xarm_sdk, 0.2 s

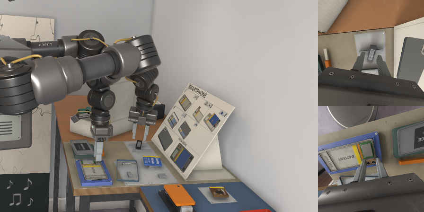R 415 17 840, 0 0 -100, 24 97 0, 29. L 655 147 848, 5 21 -98, 84 -54 -7, 35. Camera -146 -1227 1366, 52 82 -23, 85 -52 9
right.set_servo_cartesian([415.1, 17.1, 839.9, 179.9, -0.1, 165.9])
right.set_gripper_position(224)
left.set_servo_cartesian([654.6, 146.8, 848.1, -175.6, -11.8, 56.6])
left.set_gripper_position(270)

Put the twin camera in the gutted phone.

right.set_servo_cartesian([415.4, 16.2, 836.7, 180.1, -0.1, 165.7])
right.set_gripper_position(199)
left.set_servo_cartesian([654.6, 146.9, 848.1, -175.6, -11.8, 56.7])
